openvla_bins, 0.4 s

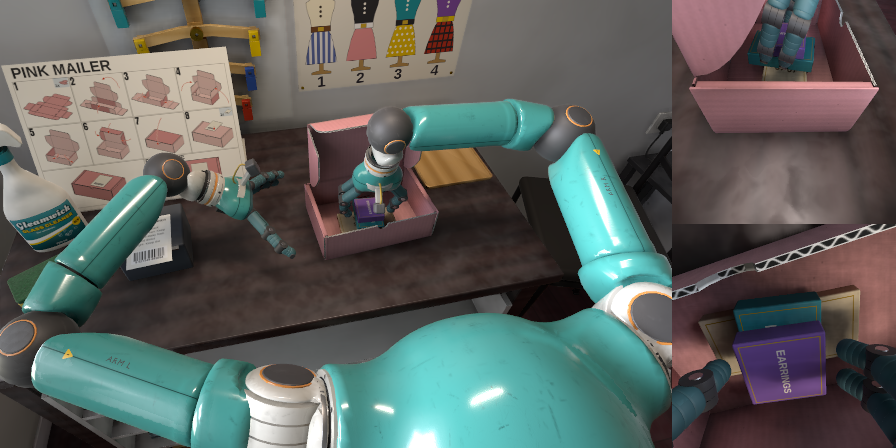R 69 -35 845, -6 47 88, -100 0 -8, 73, tips 0 -46 145, 12 44 146, -12 45 147. L -93 -19 803, 78 26 56, 22 73 -65, 126, tips 0 101 127, 12 -101 129, -12 -101 130. Base. Camera 662, 1 -66 -75

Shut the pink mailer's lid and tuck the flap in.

130 125 121 128 128 128 155 128 128 128 128 128 128 128 128 128 130 129 130 128 127 127 255 128 128 128 128 128 128 128 128 128 128 128 128
